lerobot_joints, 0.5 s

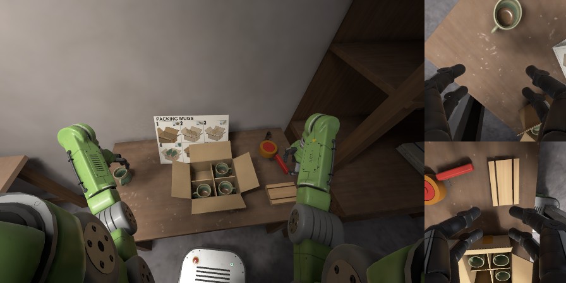R joints 16 -14 82 39 128 137 -76, 496 -315 260, 1 -1 -100, -99 -14 0, 40, tips 18 -28 147, 18 28 146, -18 28 146, -18 -28 146. L joints 40 -15 73 51 125 141 -125, 399 466 240, 0 0 -100, 87 -50 0, 85, tips 19 51 147, 18 -51 147, -18 -50 147, -18 51 147. Torso joints 837. Base. Head 5 52. Camera 103 6 897, 61 5 -79, 9 -100 0
{"right_j1.pos": 15.6, "right_j2.pos": -13.5, "right_j3.pos": 82.0, "right_j4.pos": 39.4, "right_j5.pos": 127.7, "right_j6.pos": 137.3, "right_j7.pos": -75.8, "right_grip.pos": 31, "right_thumb_x.pos": 18.5, "right_thumb_y.pos": -27.9, "right_thumb_z.pos": 146.6, "right_index_x.pos": 18.4, "right_index_y.pos": 27.6, "right_index_z.pos": 146.0, "right_middle_x.pos": -18.4, "right_middle_y.pos": 27.7, "right_middle_z.pos": 146.5, "right_ring_x.pos": -18.4, "right_ring_y.pos": -27.9, "right_ring_z.pos": 146.4, "left_j1.pos": 40.0, "left_j2.pos": -14.7, "left_j3.pos": 73.4, "left_j4.pos": 50.7, "left_j5.pos": 125.0, "left_j6.pos": 141.4, "left_j7.pos": -124.9, "left_grip.pos": 68, "left_thumb_x.pos": 18.9, "left_thumb_y.pos": 50.7, "left_thumb_z.pos": 146.6, "left_index_x.pos": 18.4, "left_index_y.pos": -50.5, "left_index_z.pos": 146.7, "left_middle_x.pos": -18.4, "left_middle_y.pos": -50.5, "left_middle_z.pos": 146.7, "left_ring_x.pos": -18.4, "left_ring_y.pos": 50.9, "left_ring_z.pos": 146.9, "t1.pos": 837.3, "forward.pos": 0.0, "left.pos": 0.0, "turn_left.pos": 0.0, "pan.pos": 5.0, "tilt.pos": 52.0}

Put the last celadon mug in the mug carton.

{"right_j1.pos": 15.5, "right_j2.pos": -13.4, "right_j3.pos": 82.0, "right_j4.pos": 39.4, "right_j5.pos": 127.6, "right_j6.pos": 137.4, "right_j7.pos": -75.7, "right_grip.pos": 31, "right_thumb_x.pos": 18.5, "right_thumb_y.pos": -27.9, "right_thumb_z.pos": 146.6, "right_index_x.pos": 18.4, "right_index_y.pos": 27.7, "right_index_z.pos": 146.0, "right_middle_x.pos": -18.4, "right_middle_y.pos": 27.5, "right_middle_z.pos": 146.4, "right_ring_x.pos": -18.4, "right_ring_y.pos": -28.0, "right_ring_z.pos": 146.4, "left_j1.pos": 40.6, "left_j2.pos": -4.8, "left_j3.pos": 64.3, "left_j4.pos": 48.2, "left_j5.pos": 127.5, "left_j6.pos": 138.2, "left_j7.pos": -114.7, "left_grip.pos": 68, "left_thumb_x.pos": 18.9, "left_thumb_y.pos": 50.9, "left_thumb_z.pos": 146.6, "left_index_x.pos": 18.4, "left_index_y.pos": -51.1, "left_index_z.pos": 146.7, "left_middle_x.pos": -18.4, "left_middle_y.pos": -50.7, "left_middle_z.pos": 146.6, "left_ring_x.pos": -18.4, "left_ring_y.pos": 50.6, "left_ring_z.pos": 146.8, "t1.pos": 837.3, "forward.pos": 0.4, "left.pos": 0.0, "turn_left.pos": 0.0, "pan.pos": 4.9, "tilt.pos": 52.0}
